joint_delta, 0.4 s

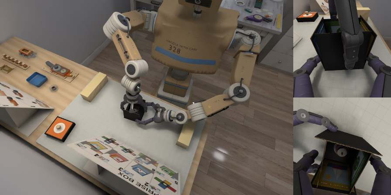R joints 118 8 -129 79 -61 32 -124, 465 -175 68, 0 0 -100, 25 -97 0, 108, tips 0 -63 146, 0 62 147. L joints 75 5 -90 61 -27 25 149, 462 -134 51, -1 -91 -42, -100 1 1, 94, tips 0 60 146, 0 -51 147. Torso joints 457. Base. Camera 835 12 831, -52 -16 -84, -33 94 2

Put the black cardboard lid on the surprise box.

R589486501472447595463497t500503500i500497500 L500500500499500500500485t500493501i500511500 B500500500
